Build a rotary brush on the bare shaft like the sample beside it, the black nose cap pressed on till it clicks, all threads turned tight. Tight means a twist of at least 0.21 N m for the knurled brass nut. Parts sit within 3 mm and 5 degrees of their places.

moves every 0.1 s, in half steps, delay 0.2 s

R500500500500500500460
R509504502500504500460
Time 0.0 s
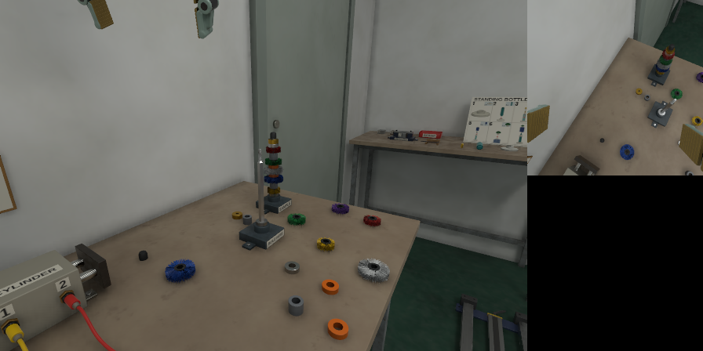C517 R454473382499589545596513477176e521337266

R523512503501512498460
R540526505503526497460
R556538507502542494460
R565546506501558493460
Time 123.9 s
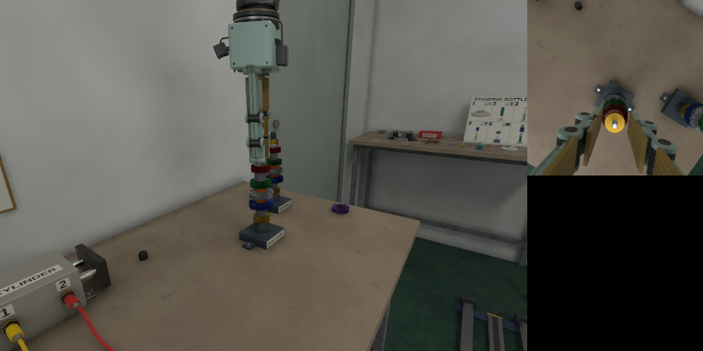C517 R497529402500600500520500598040e523363321

R500500500500422500500
R500500500500422500500
R500500500498422499500
R500500500498422499500
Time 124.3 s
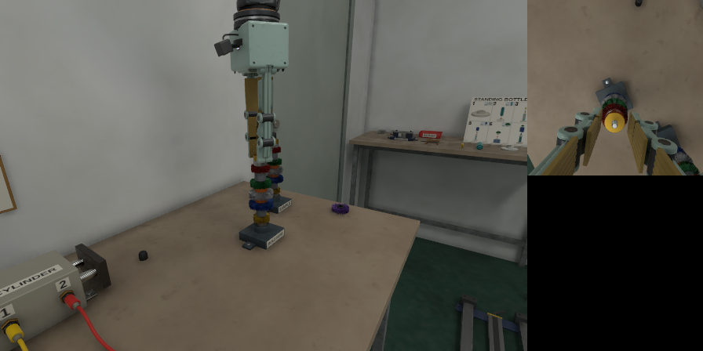C517 R497529402500600500461500592040e524363321

R499500502500422500500
R500500500500422500500
R500500500500422500500
R500500500500422500500
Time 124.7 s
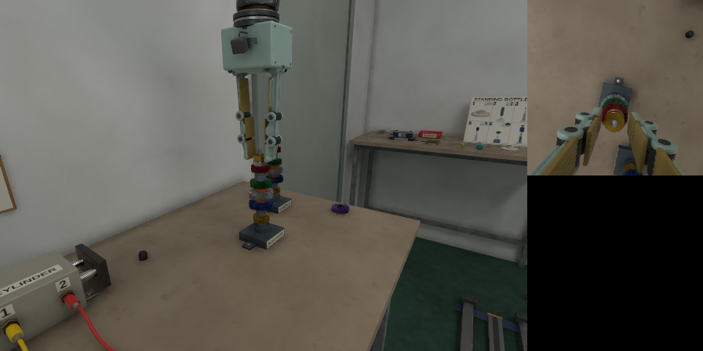C517 R497529402500600500411500546040e523363321

R500500500500422500500
R500500500500422500500
R500500500500422500500
R500500500500422500500
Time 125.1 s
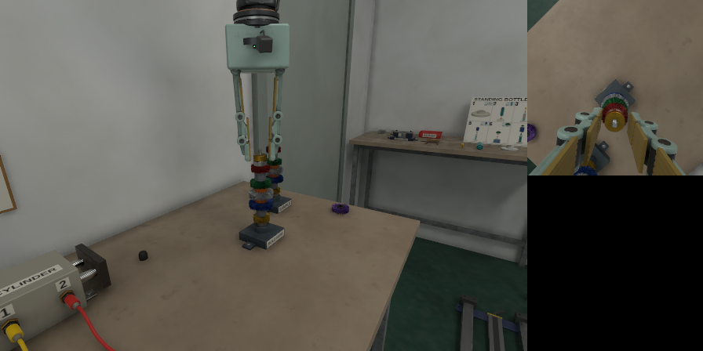C517 R497529402500600500401500487040e523363321

R500500500500422500500
R500500500500422500500
R500500500500422500500
R500500500500422500500
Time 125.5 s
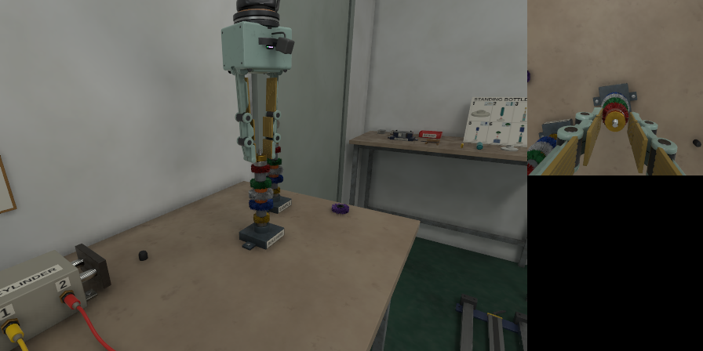C517 R497529402500600500421500439040e523363321

R500500500500422500500
R500500500500422500500
R500500500500422500500
R500500500500422500500
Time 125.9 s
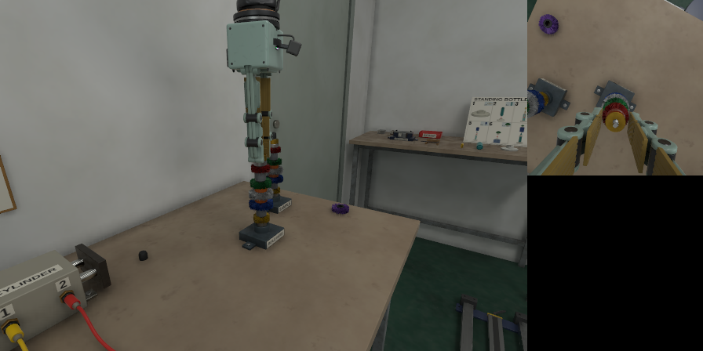C517 R497529402500600500478500403040e523363321

R500500500500422500500
R500500500500422500500
R500500500500422500500
R500500500500422500500
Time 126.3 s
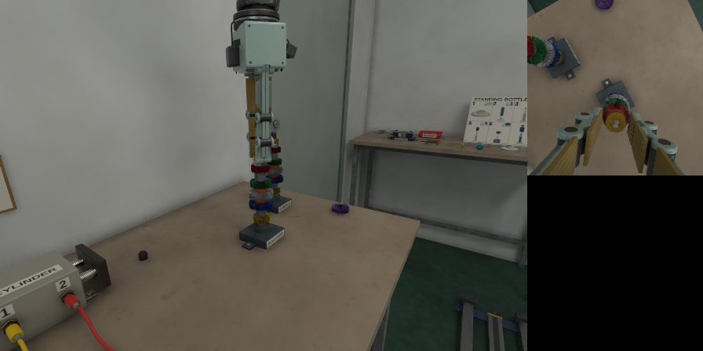C517 R497529402500600500537500407040e523363321

R500500500500422500500
R500500500500422500500
R500500500500422500500
R500500500500422500500
